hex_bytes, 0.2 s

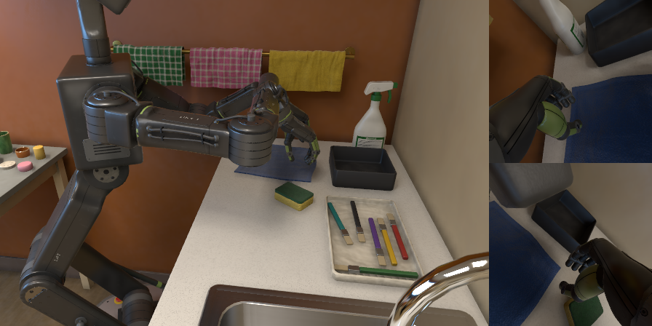R 167 489 982, -1 100 0, 100 1 0, 29, tips 15 25 124, 21 69 125, 4 70 125, -12 71 122, -27 73 109. L 184 516 1187, 0 100 1, -97 0 -25, 33, tips 15 -23 124, 21 -70 125, 4 -70 125, -12 -71 122, -28 -72 109. Base. Camera 1483, 0 46 89, 100 0 0

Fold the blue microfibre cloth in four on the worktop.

82181A86680480181AB077F676582080084D80A80083880A80080080080080080081A79A8278167F8814BFE8007E17FB80080E7FD8007FC7FD800800800800800800800800800
